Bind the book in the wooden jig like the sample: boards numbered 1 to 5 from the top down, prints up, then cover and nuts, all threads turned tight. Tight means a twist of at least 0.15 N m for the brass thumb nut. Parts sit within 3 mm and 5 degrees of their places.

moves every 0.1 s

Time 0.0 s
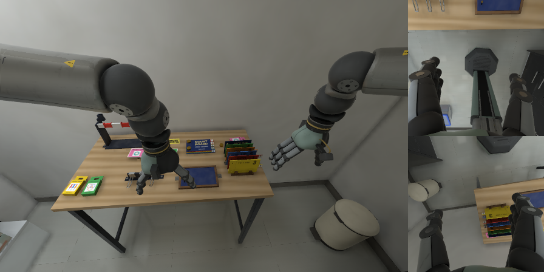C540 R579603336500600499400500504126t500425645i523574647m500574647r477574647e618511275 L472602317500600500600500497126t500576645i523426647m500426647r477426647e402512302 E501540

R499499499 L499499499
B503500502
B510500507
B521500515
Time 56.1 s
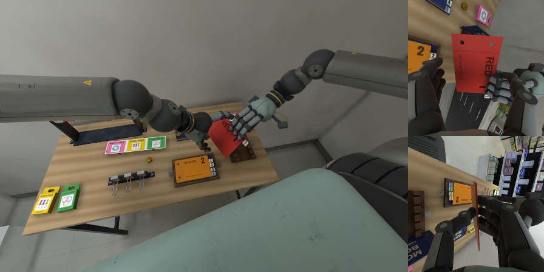C555 R530612330430557458451418471000t500493643i523509646m500509646r477508646e628546300 L509611333559573535563432537122t500571645i523431646m500431647r477431647e398536290 E478555

hold
R500499498
hold
hold
L502505503499500499500t500498500i500502500m500502500r500501500
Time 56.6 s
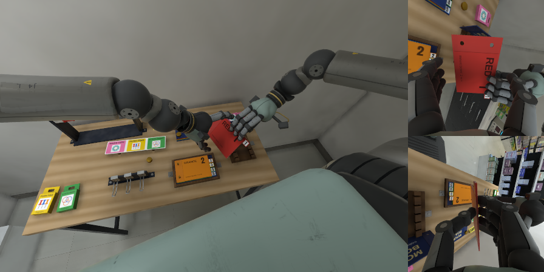C555 R530612330430557458451418471000t500493643i523509646m500509646r477508646e628547300 L510611333559573535563432537122t500571645i523431646m500431647r477431647e398535291 E478555

L505510507t500495500i500505500m500505500r500504500
L507512507499500499500t500495500i500505500
L507510505499500500500t500496500i500505500m500504500r500504500
L506508503t500497500i500505500m500504500r500504500
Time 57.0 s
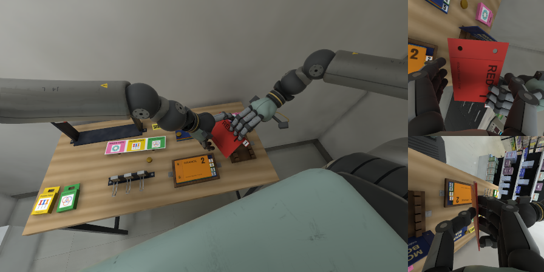C555 R530612330430557458451418471000t500493643i523509646m500509646r477508646e628547300 L513616336559573533562432539111t500565645i523438647m500437647r477436647e402539293 E478555

L504505501i500505500m500504500
Lt500497500i500505500m500504500r500503499
Lt500497500i500505500m500504500r500503499
L499499499t500497500i500505500m500505500r500504500
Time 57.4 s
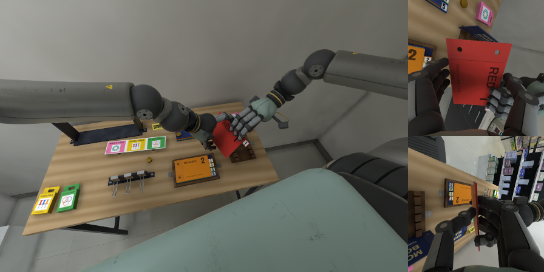C555 R530612330430557458451418471000t500493643i523509646m500509646r477508646e628547300 L513618337559573533562432539103t500562645i523443646m500442647r477440646e403541294 E478555

Lt500497500i500505500m500505500r500505500
Lt500496500i500501500m500505500r500505500
Lt500496500i500499500m500505500r500505500
Lt500501500m500499500r500505500
Lt500498500i500503500m500502500r500501500
Rt500506497m500496498r500495498 Lt500493501i500505501m500504501r500503501
Rt500502499i500499499m500499499r500498499 Lt500490502i500507501m500506501r500504501
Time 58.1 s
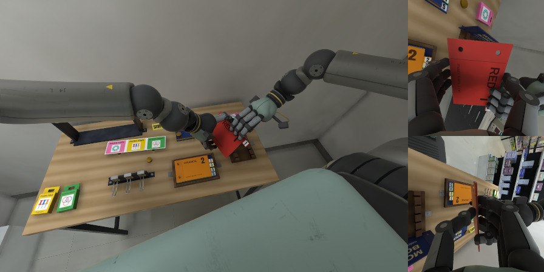C555 R530612330429557458451418471000t500492643i523509646m500509646r477508646e628547300 L513618337559573533562432539097t500559645i523445646m500445647r477445647e403541294 E478555

R501498499t500499500i500501500m500501500r500501500 Lr500505501
R507493504 Lt500490501i500507500m500507500r500506500
R513489509502498499500t500499500i500501500m500501500r500501500 L498500498m500506500
R514492513506493498500t500499500i500501500m500501500r500501500 L492505493499498500500i500506500
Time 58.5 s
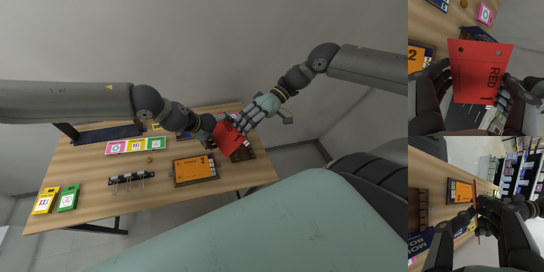C555 R534609333431559458451419468002t500491643i523511646m500510646r477510646e628546300 L513618336559573533562432539096t500560645i523447646m500446647r477446647e402541294 E478555

R511499516509487496500t500497500i500503500m500503500r500503500 L485510489497496501500
R507505519513483494500t500495500i500503500m500504500r500504500e470456531 L482512488494490503500e499497498
R506508522516480493500t500494501r500504500e463458532 L484513489490484505500
R507509522516479493500e461462529 L487514489487480506500
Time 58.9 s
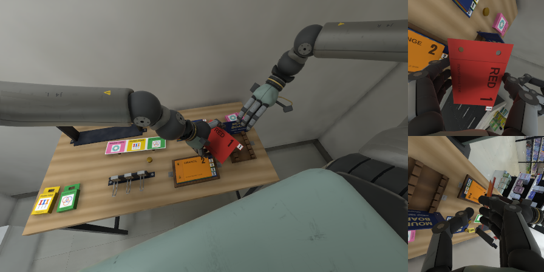C555 R539612342449573454457432440010t500486644i523514646m500514646r477514646e617529311 L506624332549580534557441558096t500559645i523446646m500446647r477446646e402540293 E478555

R508509521516478493500i500501500e461467525 L487515488486478507500
R508509521517478493500t500498501i500501501m500501501 L486516487486477507500
R507509522517479492500 L485516487485476507500
R506509521517479492500 L485516488485476507500
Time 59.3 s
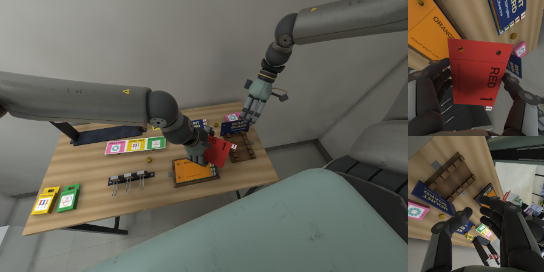C555 R543617352473588461475454415013t500484645i523515647m500515647r477514646e601516320 L499632327529591528536462585096t500559645i523446646m500446647r477446646e410538297 E478555

R506509520517479493500 L486516488485476507500
R507509520516479493500 L486516488485476507500
R508509519515480493500 L486516489485477508500
R506508517514483494500 L486515490486479507500
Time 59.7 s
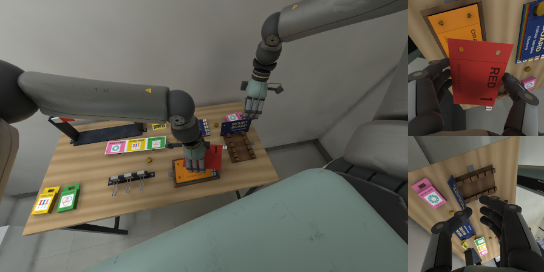C555 R547621362492597477501477403014t500484645i523515647m500515647r477514646e590509323 L493639322510599514506486599096t500559645i523446646m500446647r477446646e419541300 E478555

R505509514512485495500e492501505 L488514491488481506500e513507504
R504513511511487496500e498509507 L489514492490483505500
R504518510509489497500e497510508 L491516492491485505500
R502520506506494498500 L494519495494491503500
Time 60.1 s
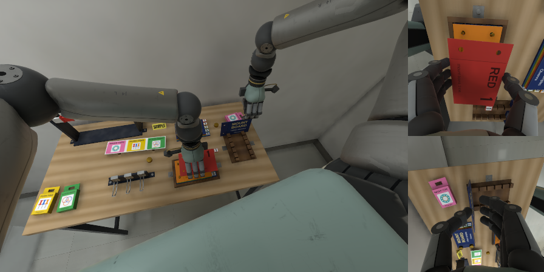C555 R549628367500599489517489402014t500484645i523515647m500515647r477514646e588511326 L488645319501600501484499599096t500559645i523446646m500446647r477446646e424545301 E478555

R500519501 L497519498497496501500
R499512498 L498512498
R499503499500500500500
hold
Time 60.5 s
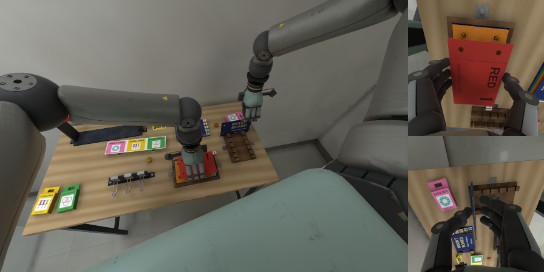C555 R549633368501600491518491402014t500484645i523515647m500515647r477514646e587513328 L488651319500600498480502598096t500559645i523446646m500446647r477446646e425549302 E478555

hold
hold
hold
L499500500
R498498499
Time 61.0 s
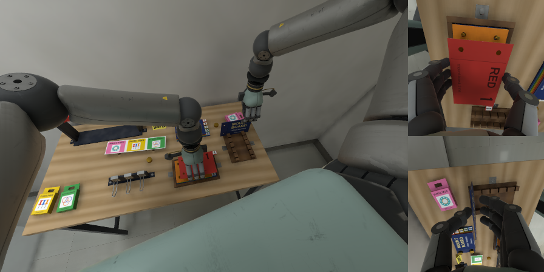C555 R549633368501600491518491402014t500484645i523515647m500515647r477514646e587513328 L488651319500600498481502598096t500559645i523446646m500446647r477446646e425549302 E478555

hold
hold
R500499498
hold
R501503499t500504500i500496500m500496500r500497500 L496500498
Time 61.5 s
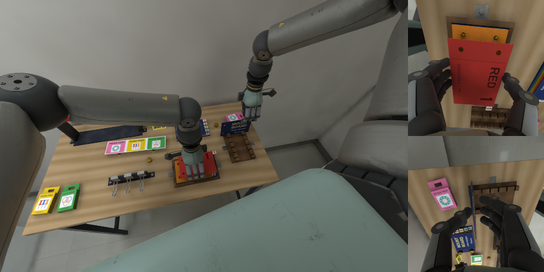C555 R549633368501600491518491402014t500484645i523515647m500515647r477514646e587513328 L488651319500600498481502598096t500559645i523446646m500446647r477446646e425549302 E478555

R501509501t500502499i500498499m500498499r500499500 L491501497
R501513502t500507498i500496499m500496499r500497500 L488502496501499500500
R501513501t500502500i500498500m500498500 L489504496
R501511500t500502500i500499500m500499500r500499500 L492506497
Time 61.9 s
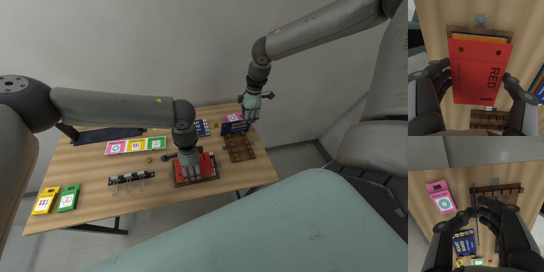C555 R550638369501600491518491402005t500488644i523511646m500512646r477512646e586516330 L484653318500600499480501598096t500559645i523446646m500446647r477446646e421549301 E478555

R501509499t500506498i500496499m500496499r500497499 L496507498
R500505499t500499500i500499500m500499500r500499500 L499508499
Rt500498501i500501500 L500508499
Rm500501501 L500506499500500499500
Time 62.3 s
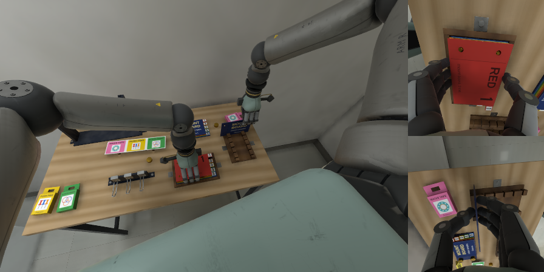C555 R550641369501600491518491402003t500489644i523510646m500510646r477510646e585518331 L483656318500600499480501598096t500559645i523446646m500446647r477446646e421552301 E478555

hold
hold
hold
hold
R500500499t500503500i500497500m500496500r500497500 Lt500495500i500503500m500503500r500503500
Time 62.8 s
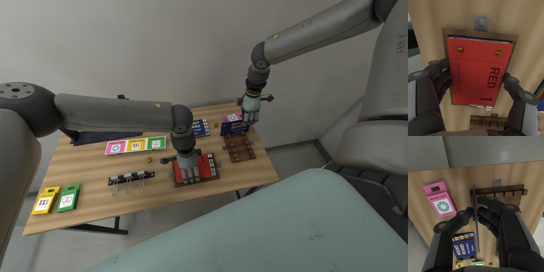C555 R550641369501600491518491402005t500488645i523511646m500511647r477511646e585518331 L483657318501600499480501598096t500559645i523446646m500446647r477446646e420552301 E478555

Rt500505500i500496500m500494500r500496500 Lt500501500i500500501m500501500r500501500
R499499498i500496500r500496500 Li500499500m500499500r500499500
R499496498t500500499i500495500m500499499r500496500
R499487499t500502499i500500499m500498499r500499500 Lt500501500i500499500m500499500r500499500
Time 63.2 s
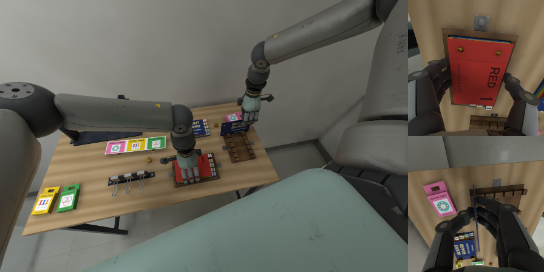C555 R550640369501600491518491402001t500489645i523507647m500508647r477507647e585518331 L483657318501600499480501598099t500561645i523445646m500445646r477444646e420552301 E478555

R500477499t500507497i500499499m500495498r500498499 L499498498i500499500m500498500r500498500
R500466498t500512495i500497499m500493498r500496498 L500488498501501500500t500505500i500495500m500494500r500494500
R500457498t500514494i500495498m500492497r500494497 L501478499502502500500t500507500i500491500m500491500r500491500
R500451498i500494498e508483486 L503472500505507498500t500508500i500489500m500490500r500490500
